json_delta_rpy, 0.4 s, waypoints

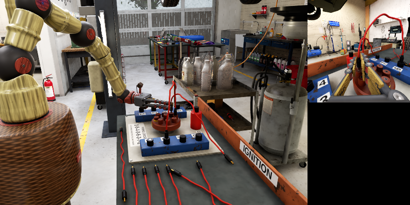R 594 287 135, 85 -52 -4, -52 -86 1, 14. Base. Camera 479 -814 548, 3 94 -34, 100 -5 -4

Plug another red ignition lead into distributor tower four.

{"arm": {"position": {"x": 0.0, "y": 0.0, "z": -6.0}, "rotation": {"roll": 0.2, "pitch": 0.0, "yaw": 0.3}, "grip": 0.00}, "base": {"forward": -0.2, "left": 0.4, "turn_left": 0.0}}
